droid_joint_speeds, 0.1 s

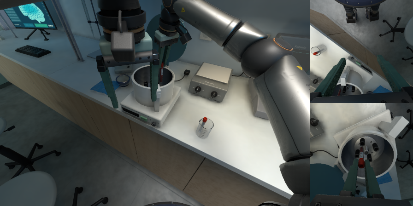R joints 102 23 -80 57 -92 97 -164, 600 -179 247, 20 6 -98, -31 95 0, 15. L joints 125 6 -89 86 125 -97 82, 346 -32 307, 0 0 -100, 0 100 0, 80. Torso joints 351. Camera 119 -21 514, 69 -18 -70, -26 -97 0

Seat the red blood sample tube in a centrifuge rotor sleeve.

[-0.10, 0.11, -0.01, 0.26, -0.02, -0.08, 0.13, 0.85, 0.00, 0.00, 0.00, 0.00, 0.00, 0.00, 0.00, 0.00, 0.000]
